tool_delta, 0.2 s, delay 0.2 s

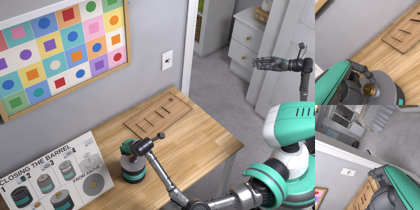R 540 1079 1335, -96 1 -26, -24 39 89, 96, tips 15 -12 123, 21 106 124, 4 106 125, -13 107 122, -28 104 102. L -93 1246 882, 0 100 1, 60 1 -80, 6, tips -1 -30 124, 30 -58 124, 7 -45 69, -10 -41 62, -21 -41 56. Base. Camera 1394, 1 72 69, 100 -1 0

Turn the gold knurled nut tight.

R500500500 L500499501500500500512t513507500i487489501m500500499r500500500l500500500 B500500500
